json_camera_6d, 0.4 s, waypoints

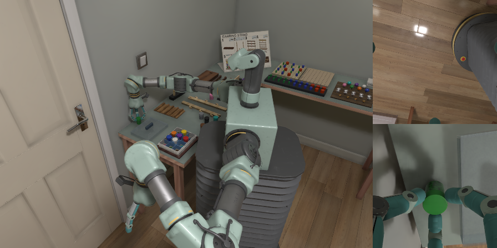R -295 -40 1608, 2 80 59, 31 56 -77, 28, tips 0 -21 147, 19 11 146, -19 12 147. L -106 273 810, 2 80 60, -18 -59 79, 142, tips 0 82 147, 71 -41 147, -71 -41 147. Base. Camera 966, -2 -80 -60
{"right": {"position": [-0.295, -0.040, 1.608], "rotation": [0.951, -0.199, 0.239, 0.310, 0.561, -0.768], "gripper": 0.028, "thumb": [0.000, -0.021, 0.147], "index": [0.019, 0.011, 0.146], "middle": [-0.019, 0.012, 0.147]}, "left": {"position": [-0.106, 0.273, 0.810], "rotation": [-0.983, 0.126, -0.133, -0.182, -0.587, 0.789], "gripper": 0.142, "thumb": [0.000, 0.082, 0.147], "index": [0.071, -0.041, 0.147], "middle": [-0.071, -0.041, 0.147]}, "base": [0.000, 0.000, 0.000]}

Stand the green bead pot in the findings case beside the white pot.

{"right": {"position": [-0.295, -0.049, 1.601], "rotation": [0.951, -0.199, 0.239, 0.310, 0.561, -0.768], "gripper": 0.011, "thumb": [0.000, -0.015, 0.144], "index": [0.011, 0.006, 0.143], "middle": [-0.011, 0.006, 0.143]}, "left": {"position": [-0.106, 0.273, 0.810], "rotation": [-0.983, 0.127, -0.133, -0.182, -0.586, 0.790], "gripper": 0.142, "thumb": [0.000, 0.082, 0.147], "index": [0.071, -0.041, 0.147], "middle": [-0.071, -0.041, 0.147]}, "base": [0.000, 0.000, 0.000]}
